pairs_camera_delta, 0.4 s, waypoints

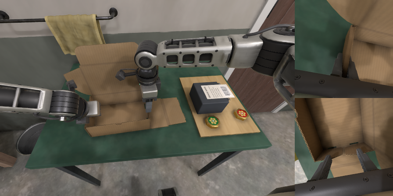R -3 15 517, -1 63 78, -18 -77 62, 64. L -226 65 537, -7 24 97, 99 -11 10, 9. Base. Head -8 50. Camera 487, 0 -65 -76

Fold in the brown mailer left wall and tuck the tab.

R: position x=+2 y=+10 z=+10 rotation rx=-0.6 ry=+0.5 rz=-0.2 grip=+1 | L: position x=-2 y=+2 z=+5 rotation rx=+0.5 ry=+0.4 rz=-0.3 grip=-3 | base forward=+0 left=+0 turn_left=+0.0
